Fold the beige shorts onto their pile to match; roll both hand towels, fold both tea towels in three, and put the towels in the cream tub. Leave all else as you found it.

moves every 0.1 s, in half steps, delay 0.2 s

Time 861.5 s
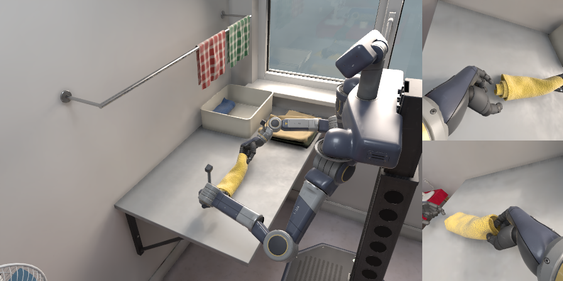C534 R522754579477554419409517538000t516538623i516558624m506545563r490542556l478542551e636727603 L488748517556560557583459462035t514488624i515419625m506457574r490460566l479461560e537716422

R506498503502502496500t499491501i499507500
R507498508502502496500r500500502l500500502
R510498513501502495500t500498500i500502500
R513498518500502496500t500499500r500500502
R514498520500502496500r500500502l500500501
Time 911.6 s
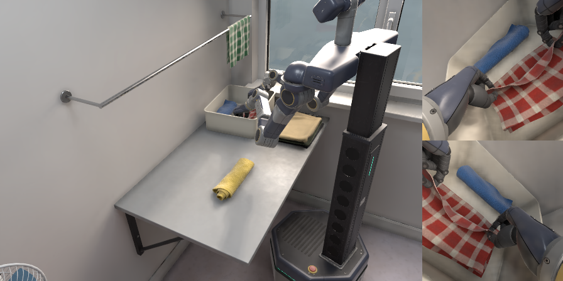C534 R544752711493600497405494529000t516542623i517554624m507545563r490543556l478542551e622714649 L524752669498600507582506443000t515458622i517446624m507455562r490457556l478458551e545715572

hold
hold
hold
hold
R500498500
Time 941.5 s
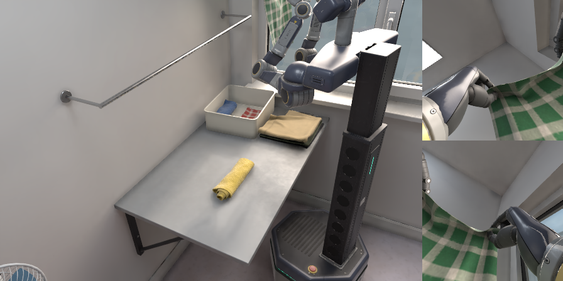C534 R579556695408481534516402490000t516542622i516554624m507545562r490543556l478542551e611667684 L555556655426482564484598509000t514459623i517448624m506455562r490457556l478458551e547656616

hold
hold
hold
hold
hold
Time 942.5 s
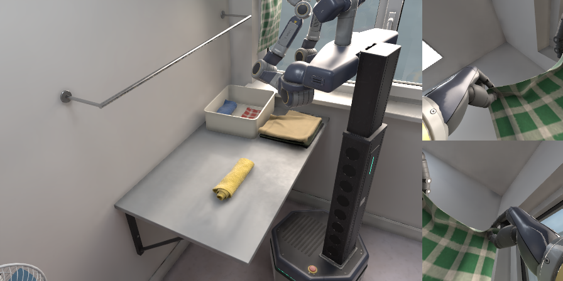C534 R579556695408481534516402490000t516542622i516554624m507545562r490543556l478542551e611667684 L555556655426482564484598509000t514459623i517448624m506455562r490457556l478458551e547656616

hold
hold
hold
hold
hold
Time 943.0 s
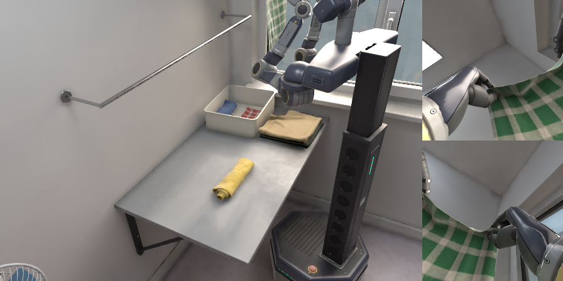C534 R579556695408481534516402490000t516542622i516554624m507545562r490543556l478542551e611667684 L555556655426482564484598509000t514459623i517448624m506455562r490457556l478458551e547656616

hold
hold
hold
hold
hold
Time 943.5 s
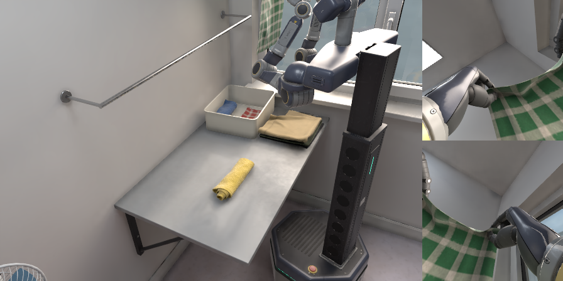C534 R579556695408481534516402490000t516542622i516554624m507545562r490543556l478542551e611667684 L555556655426482564484598509000t514459623i517448624m506455562r490457556l478458551e547656616

hold
hold
hold
hold
hold
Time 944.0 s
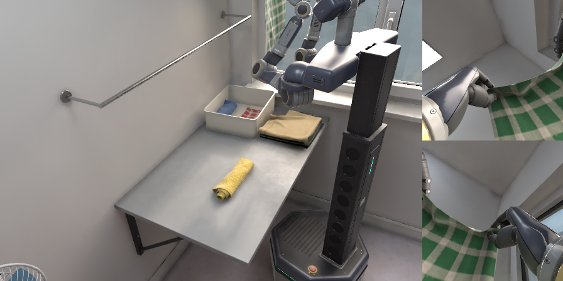C534 R579556695408481534516402490000t516542622i516554624m507545562r490543556l478542551e611667684 L555556655426482564484598509000t514459623i517448624m506455562r490457556l478458551e547656616

hold
hold
hold
hold
hold
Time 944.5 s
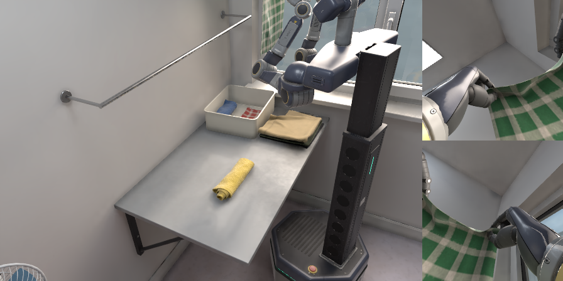C534 R579556695408481534516402490000t516542622i516554624m507545562r490543556l478542551e611667684 L555556655426482564484598509000t514459623i517448624m506455562r490457556l478458551e547656616

hold
hold
hold
hold
hold
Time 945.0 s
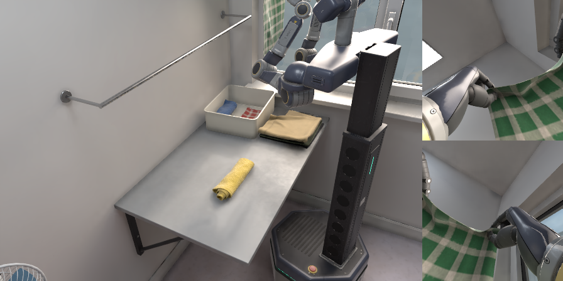C534 R579556695408481534516402490000t516542622i516554624m507545562r490543556l478542551e611667684 L555556655426482564484598509000t514459623i517448624m506455562r490457556l478458551e547656616

hold
hold
hold
hold
hold
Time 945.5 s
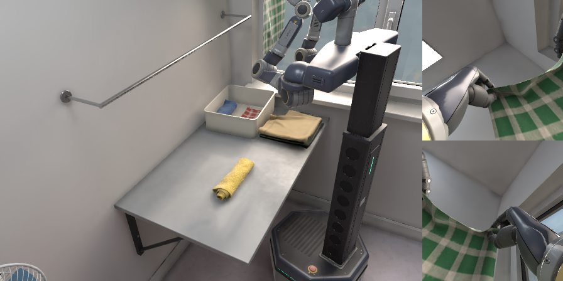C534 R579556695408481534516402490000t516542622i516554624m507545562r490543556l478542551e611667684 L555556655426482564484598509000t514459623i517448624m506455562r490457556l478458551e547656616

hold
hold
hold
hold
hold
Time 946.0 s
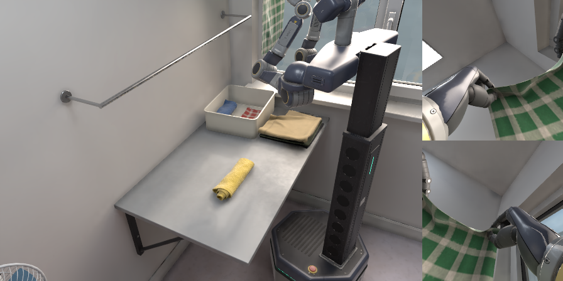C534 R579556695408481534516402490000t516542622i516554624m507545562r490543556l478542551e611667684 L555556655426482564484598509000t514459623i517448624m506455562r490457556l478458551e547656616

hold
R500502496499500498500 L500504496
R498508497 L498508497499500498500
R496516498500498496500 L495516496498498497500
R493524500499498494500 L494524497497498495500
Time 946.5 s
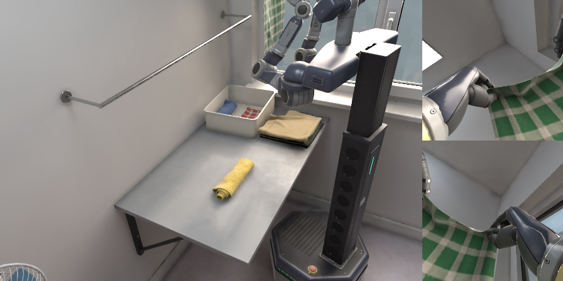C534 R579556695408482534516402491000t516542622i516554624m507545562r490543556l478542551e611667684 L555556655426482564484598509000t514459623i517448624m506455562r490457556l478458551e547656616

R491534501498498492500 L493534500494500494500
R489540502497498490500 L493542500493500492500e497524495
R488548503495498487500 L488550500494498490500
R485554502495498487500 L487554501493498488500
R483560503495498487500 L487560501490498487500
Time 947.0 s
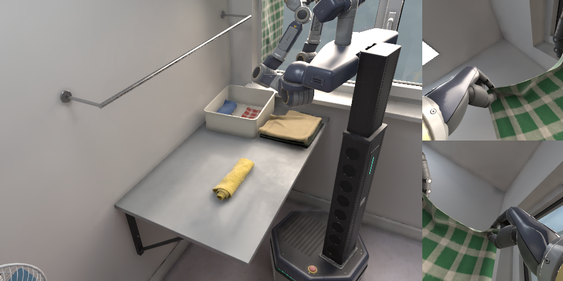C534 R577564696406488533510401493000t516542622i516554624m507545562r490543556l478542551e613673683 L554564655424489564489599505000t514459623i517448624m506455562r490457556l478458551e547661616

R481564504495496484500 L487564501489498485500
R482566506494496482500 L486568504489498485500
R482568506494496482500 L484570505489498485500
R480570505494496482500 L485570502489498485500
R480570505493496483500 L485570502489498485500
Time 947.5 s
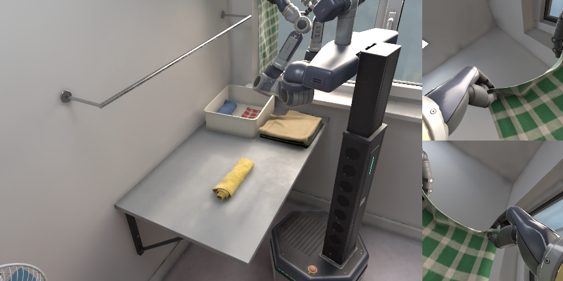C534 R572583698405503530496400498000t516542622i516554624m507545562r490543556l478542551e617683680 L550583657423504563502600496000t514459623i517448624m506455562r490457556l478458551e549672613

R481568504493498483500 L484568505489498485500e499538482
R481566504494498482500 L486566504492498486500e496536481
R482562506495496484500 L485562502492498486500
R484556505495496487500 L485558502490498487500
R486550504495498487500 L489550502491500489500
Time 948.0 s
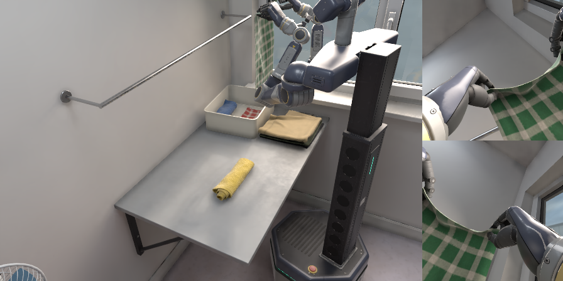C534 R567603700406520527480402504000t516542622i516554624m507545562r490543556l478542551e621694674 L546603659423520561515598487000t514459623i517448624m506455562r490457556l478458551e549684608

R489544502496498489500 L491544501492500491500
R491536501497498490500 L491536501495498491500
R491528501498500492500 L493528500497498495500
R493518500500500496500 L496518498496500498500
R496508498 L498510497498500497500
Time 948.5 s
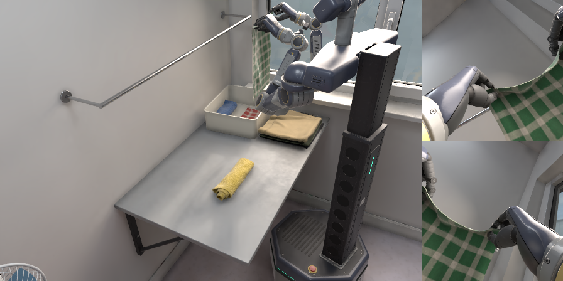C534 R563617702408532523469405508000t516542622i516554624m507545562r490543556l478542551e624700670 L542617660426532559525595481000t514459623i517448624m506455562r490457556l478458551e550691604

R500504496499500498500 L498504497
R500500496
hold
hold
hold
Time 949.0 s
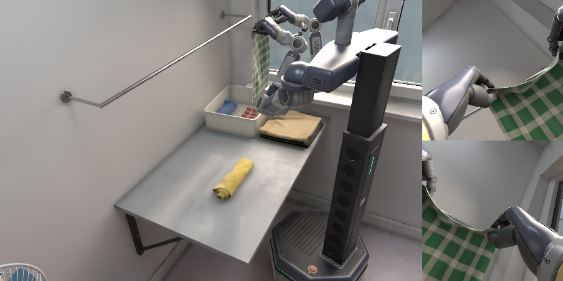C534 R562620702409534523467406509000t516542622i516554624m507545562r490543556l478542551e624701669 L542620660426534558527594479000t514459623i517448624m506455562r490457556l478458551e551693603

hold
hold
hold
hold
hold
hold
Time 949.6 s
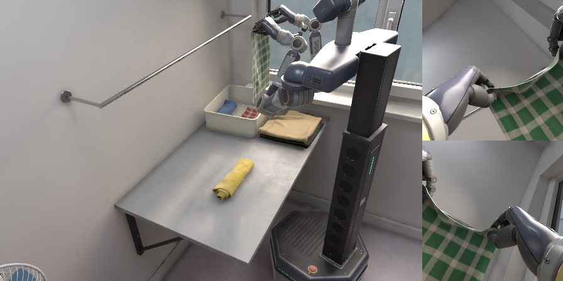C534 R562620702409534523467406509000t516542622i516554624m507545562r490543556l478542551e624701669 L542620660426534558527594479000t514459623i517448624m506455562r490457556l478458551e551693603

hold
hold
R501514497501500497500 L500514496499500498500
R502530496500500496500 L500530496496500498500
R501534495499500494500 L502536496495500496500
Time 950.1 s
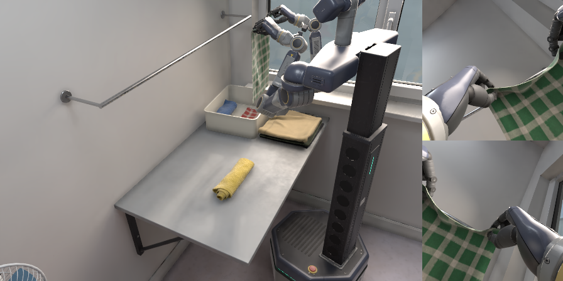C534 R562621702409535523467406508000t516542622i516554624m507545562r490543556l478542551e624701669 L542621660426535558527594479000t514459623i517448624m506455562r490457556l478458551e551693603

R500534496499500494500 L502534496497500495500
R500534496499498494500 L502534496497500495500
R501536495499498494500 L501536495497500495500
R501536495499500494500 L501538495497500495500
R502536496499500494500 L501536495495500496500
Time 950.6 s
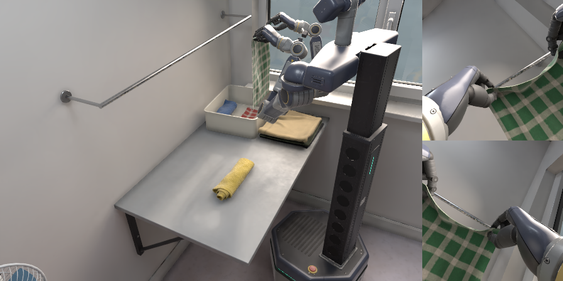C534 R563631702411540522461408510000t516542622i516554624m507545562r490543556l478542551e626706665 L542631660428540557531592475000t514459623i517448624m506455562r490457556l478458551e552699599

R504538495499500494500 L502536496495500496500
R504538495500500496500 L502538496497500495500
R503538494500500496500 L504540495498500497500
R503538494499500494500 L504540495498500497500
R501538495499500494500 L503538494497500495500
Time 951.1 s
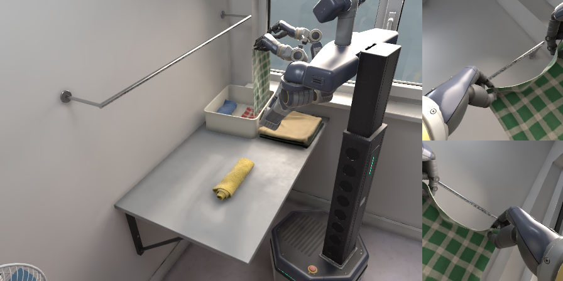C534 R564642702413544522457410511000t516542622i516554624m507545562r490543556l478542551e629711659 L543642660430545555535589472000t514459623i517448624m506455562r490457556l478458551e553705593

R502538496499500494500 L501538495497500495500
R502538496499500494500 L502538496495498496500
R501536497499500494500 L501536497495498496500
R495534499499500494500 L496534500497500495500
R488534503499500494500 L488534503497500495500
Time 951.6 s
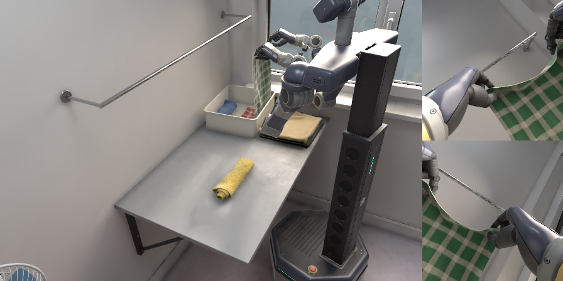C534 R564654701416550521452413512000t516542622i516554624m507545562r490543556l478542551e632716652 L544653659431549553539587470000t514458623i517448624m506455562r490457556l478458551e554710586

R481534507499500494500 L481534507495500496500e491508480
R475534510499500494500 L474536508494500494500
R468538512498500492500 L468538512496500493500
R461542516498500492500 L462542518496500493500
R457544518498500492500 L458546520494500494500
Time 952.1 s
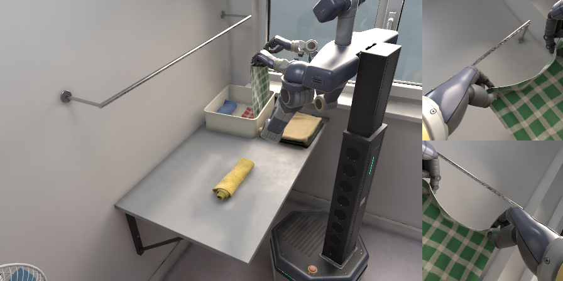C534 R560664704419555520447416513000t516542622i516554624m507545562r490543556l478542551e633717648 L539664662434555551543584466000t514458623i517448624m506455562r490457556l478458551e553713580

R455544519498500492500 L455546519493500492500
R459542517499502491500 L459542517496500493500
R462540515500502493500 L462540515497500495500
R466538513499502494500 L464540514497500495500
R469536514499502494500 L467536515497500495500
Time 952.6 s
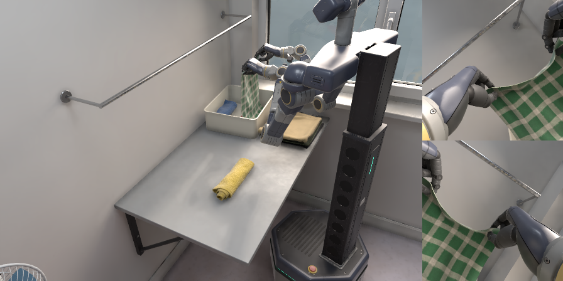C534 R548677709424562519440421515000t516542622i516554624m507545562r490543556l478542551e631717648 L527677667438561548549579462000t514458623i517448624m506455562r490457556l478458551e552716575

R469534514499502494500 L470536513497498495500
R470534513499502494500 L469534511496498493500
R472534512499502494500 L472532512496500493500
R477530509499500494500 L477528509495500496500
R486516504 L487516505
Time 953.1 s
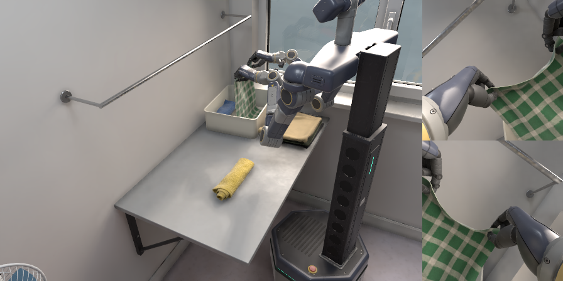C534 R539688714428567519436425517000t516542622i516554624m507545562r490543556l478542551e629716649 L518687672441567545553574460000t514458623i517448625m506455562r490457556l478458551e551716572

L496504500
hold
R502496496500502500500
hold
hold
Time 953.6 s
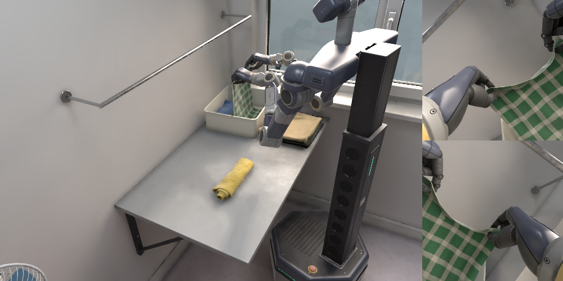C534 R536691715429568519434427518000t516542622i516554624m507545562r490543556l478542551e628715650 L516691673442568544554573459000t514458623i517448625m506455562r490457556l478458551e551716572

hold
hold
R502498499
R501498502 L502498499
hold
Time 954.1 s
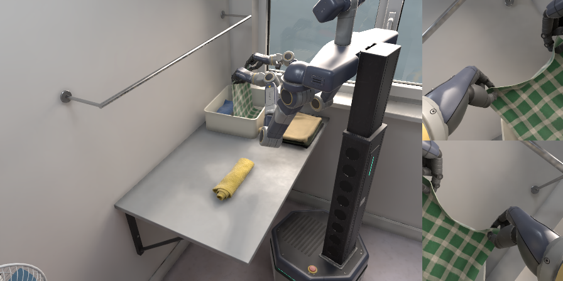C534 R536691715429568519434427518000t516542622i516554624m507545562r490543556l478542551e628716649 L516691673442568544554573459000t514458623i517448625m506455562r490457556l478458551e551716572

hold
hold
hold
hold
hold
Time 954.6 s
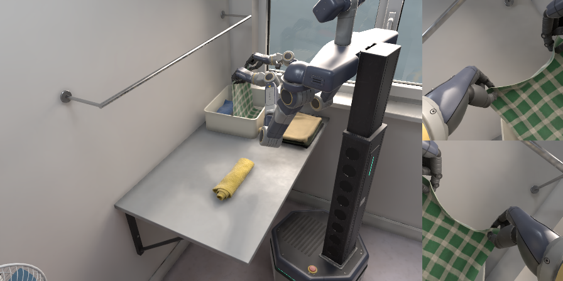C534 R536691716429568519434427518000t516542622i516554624m507545562r490543556l478542551e628715650 L516691673442568544554573459000t514458623i517448625m506455562r490457556l478458551e550716572

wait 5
R498504497500500496500 L498504497498500497500
R496510498498500492500 L496510498496500493500
R501516495496500489500 L502514496494498490500
R511520491496500486500 L512520493492498486500
R521524488495500484500 L521524488490500487500
R529528483493500483500 L529528483490500487500
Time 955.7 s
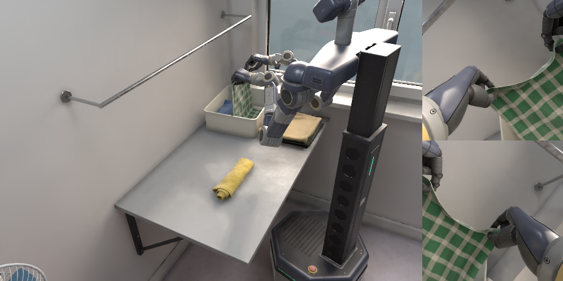C534 R536693715433572518430431519000t516542622i516554624m507545562r490543556l478542551e627715650 L516693673445572542558569457000t514458623i517448625m506455562r490457556l478458551e550716573

R535530480494502485500 L535532480492498486500
R538534478495502484500 L537536481491498484500
R538536478494500482500 L539536480489500485500
R535534480494500482500 L536534479490500487500
R533536481494500482500 L535536480491498484500
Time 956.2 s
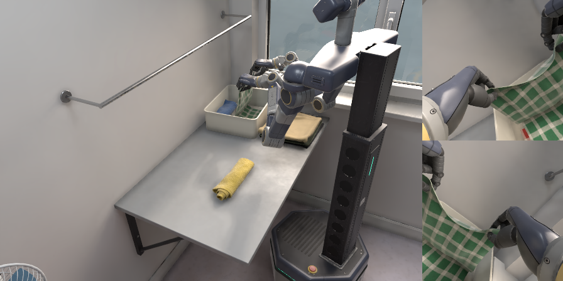C534 R545702711445582515421443523000t516542622i516554624m507545562r490543556l478542551e631717647 L524702669455582535567557452000t514458623i517448625m506455562r490457556l478458551e553717572

R533538481493500483500 L533538481490498483500
R533536481493502483500 L534538483490500483500
R533538481493502481500 L534538483490500483500
R531536482493500481500 L531536482488498484500
R528532484492500482500 L528532484489498485500
